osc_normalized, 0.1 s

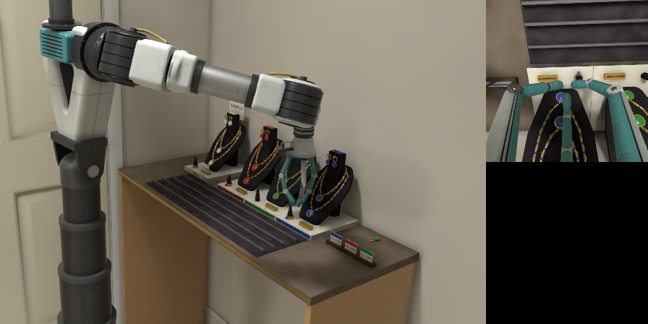R 557 -284 80, -1 0 -100, 62 78 0, 17, tips 0 -15 199, 12 7 199, -13 7 199. Base. Camera -651 -1277 722, 66 68 -32, 72 -69 4

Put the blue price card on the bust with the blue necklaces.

[-0.013, -0.118, 0.007, 0.003, -0.002, -0.194, 0.81, 0.000, 0.000, 0.000, 0.000, 0.000, 0.000, 0.000, 0.000, 0.000, 0.000, 0.000, 0.000]
